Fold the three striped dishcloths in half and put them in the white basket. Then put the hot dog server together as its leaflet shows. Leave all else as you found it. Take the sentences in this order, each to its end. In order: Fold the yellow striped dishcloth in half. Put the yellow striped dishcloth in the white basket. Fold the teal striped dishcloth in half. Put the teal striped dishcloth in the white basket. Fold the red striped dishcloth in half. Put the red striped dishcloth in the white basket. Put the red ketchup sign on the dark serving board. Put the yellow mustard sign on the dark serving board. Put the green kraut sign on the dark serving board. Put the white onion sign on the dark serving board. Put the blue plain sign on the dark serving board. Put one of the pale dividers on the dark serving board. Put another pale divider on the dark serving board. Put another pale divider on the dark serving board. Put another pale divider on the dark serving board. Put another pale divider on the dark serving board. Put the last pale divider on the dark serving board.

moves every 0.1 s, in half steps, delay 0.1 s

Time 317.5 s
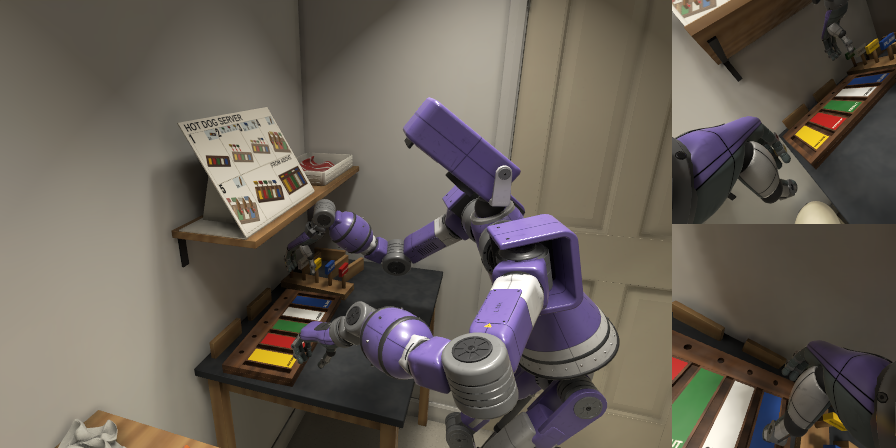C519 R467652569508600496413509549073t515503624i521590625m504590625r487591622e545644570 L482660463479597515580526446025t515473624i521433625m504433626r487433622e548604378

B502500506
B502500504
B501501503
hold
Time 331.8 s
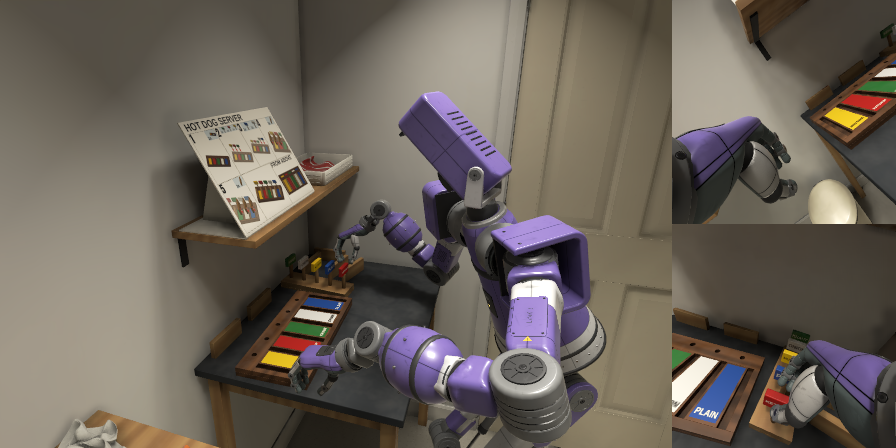C519 R505659603486594469410501543029t515525624i521568625m504568625r487569622e586659580 L482660441477597511588526460025t515473624i521433625m504433626r487433622e562604369

hold
R498504501
R498510501
R497516500
R497520500501500502500
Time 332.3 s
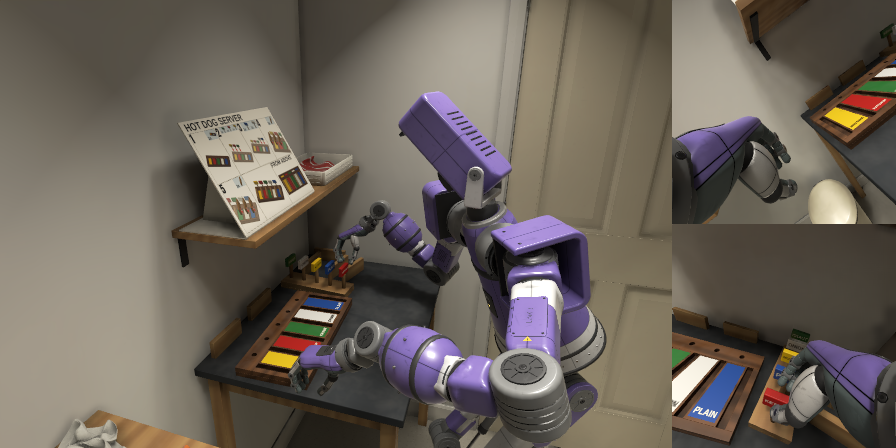C519 R505661603486594469410501543029t515525624i521568625m504568625r487569622e586659579 L482660441477597511588526460025t515473624i521433625m504433626r487433622e562604369

R497524502
R497524502
R497522502
R498518501
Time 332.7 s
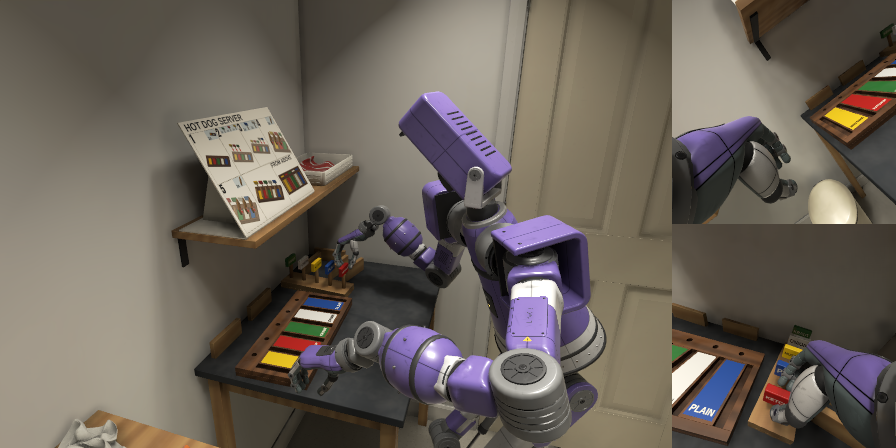C519 R504665603486594469410500543029t515525624i521568625m504568625r487569622e587660577 L482660441477597511588526460025t515473624i521433625m504433626r487433622e562604369

R497512500
R497508500
hold
hold
